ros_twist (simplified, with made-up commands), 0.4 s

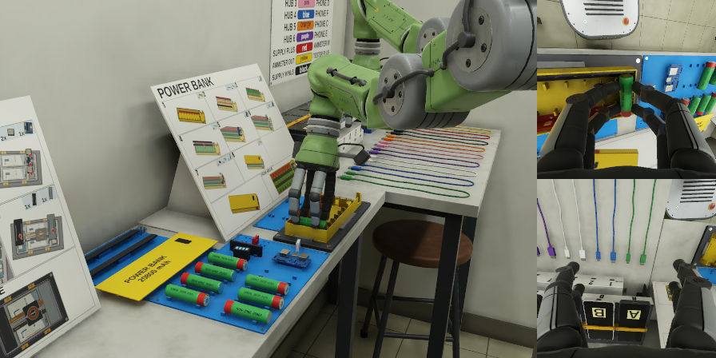R 327 -514 144, 0 0 -100, 0 100 0, 126, tips 18 -74 147, 18 74 147, -18 74 147, -18 -75 146. L 345 -90 38, 4 33 -94, 9 94 33, 13, tips 19 14 146, 18 -15 146, -18 -14 146, -18 14 146. Base. Camera 127 829 420, 29 -90 -31, -95 -31 3

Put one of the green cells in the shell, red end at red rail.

right_twist: {linear: {x: 0.000, y: 0.000, z: 0.000}, angular: {x: 0.00, y: 0.00, z: 0.00}}
right_gripper: {position: 0.126}
right_thumb: {thumb_x: 0.000, thumb_y: 0.000, thumb_z: 0.000}
right_index: {index_x: 0.000, index_y: 0.000, index_z: 0.000}
right_middle: {middle_x: 0.000, middle_y: 0.000, middle_z: 0.000}
right_ring: {ring_x: 0.000, ring_y: 0.000, ring_z: 0.000}
left_twist: {linear: {x: 0.000, y: 0.000, z: 0.000}, angular: {x: 0.00, y: 0.00, z: 0.00}}
left_gripper: {position: 0.017}
left_thumb: {thumb_x: 0.000, thumb_y: 0.019, thumb_z: 0.006}
left_index: {index_x: 0.000, index_y: -0.029, index_z: 0.008}
left_middle: {middle_x: 0.000, middle_y: -0.024, middle_z: 0.007}
left_ring: {ring_x: 0.000, ring_y: 0.026, ring_z: 0.008}
cmd_vel: {linear: {x: 0.000, y: 0.000}, angular: {z: 0.000}}
